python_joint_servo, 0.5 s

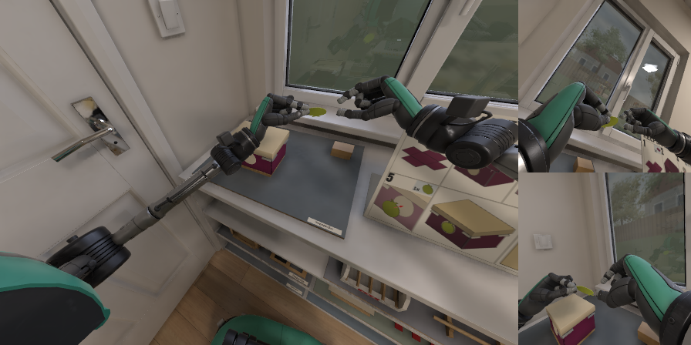R joints 69 56 -58 111 60 -9 57, 593 -38 269, 25 87 -43, 80 7 59, 5, tips 15 33 124, 16 61 125, 6 43 74, -10 40 66, -21 39 59. L joints 36 39 -32 109 26 9 81, 579 48 265, 29 -96 4, -74 -25 -62, 0, tips 10 -39 125, 18 -45 123, 6 -43 68, -10 -42 60, -22 -40 55. Torso joints 174. Base. Camera 178 26 457, 65 24 -72, 28 -96 -6
right.servo_j([1.208, 0.975, -1.018, 1.944, 1.053, -0.156, 0.988])
right.gripper.move(0.005)
right.move_thumb(0.015, 0.033, 0.124)
right.move_index(0.016, 0.061, 0.125)
right.move_middle(0.006, 0.043, 0.074)
right.move_ring(-0.010, 0.040, 0.066)
right.move_little(-0.021, 0.039, 0.059)
left.servo_j([0.621, 0.682, -0.563, 1.908, 0.450, 0.165, 1.414])
left.gripper.move(0.000)
left.move_thumb(0.010, -0.039, 0.125)
left.move_index(0.018, -0.045, 0.123)
left.move_middle(0.006, -0.043, 0.068)
left.move_ring(-0.010, -0.042, 0.060)
left.move_little(-0.022, -0.040, 0.055)
torso.move(0.174)
base.move(0.000, 0.000, 0.000)

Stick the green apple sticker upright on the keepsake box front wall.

right.servo_j([1.041, 0.852, -0.873, 1.945, 0.866, -0.217, 1.052])
right.move_index(0.015, 0.061, 0.125)
left.gripper.move(0.001)
left.move_thumb(0.016, -0.050, 0.122)
left.move_index(0.018, -0.040, 0.122)
left.move_middle(0.006, -0.044, 0.068)
left.move_little(-0.021, -0.040, 0.055)
